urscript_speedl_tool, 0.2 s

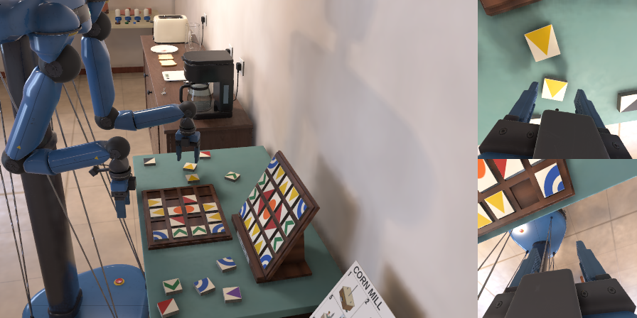R -347 928 1308, 0 100 0, 4 0 -100, 66. L -178 999 1785, 0 100 -1, -98 0 18, 66. Base. Camera 1059, 2 49 87, 100 -4 0

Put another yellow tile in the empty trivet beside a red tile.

speedl(in_tool([0.000, 0.000, 0.000, 0.00, 0.00, 0.00]), a=5) # right
rq_move(76) # right
speedl(in_tool([-0.068, -0.010, 0.012, 0.00, 0.00, 0.08]), a=5) # left
rq_move(76) # left
set_base([0.000, 0.000, 0.00])
